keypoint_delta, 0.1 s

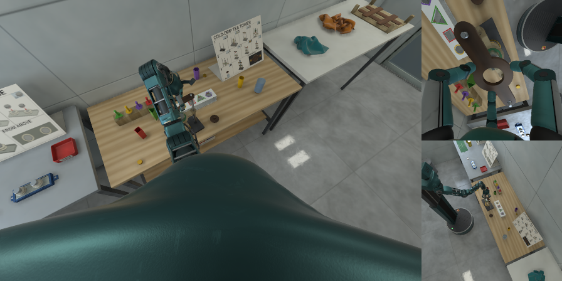R -166 606 492, 0 100 0, -40 0 -92, 72, tips 0 -42 152, 40 23 152, -39 22 152. Base. Camera 883, 0 90 43, 100 0 0

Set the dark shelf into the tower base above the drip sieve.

R500500500502500504498500496t500499500i501500500m499501500 B500500500
